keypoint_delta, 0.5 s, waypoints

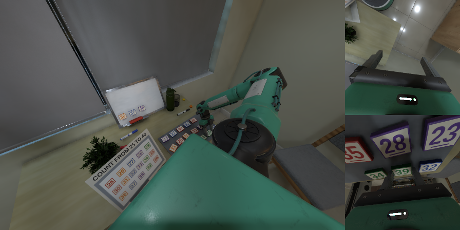R 276 702 513, 32 86 -40, 78 0 63, 51. L -664 178 -174, 0 100 0, -64 0 -77, 110. Base. Head -50 45. Camera 1482, 0 71 70, 100 0 0

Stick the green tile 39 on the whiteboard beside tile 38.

R488466502504505513490504502 L500500500 B500500500
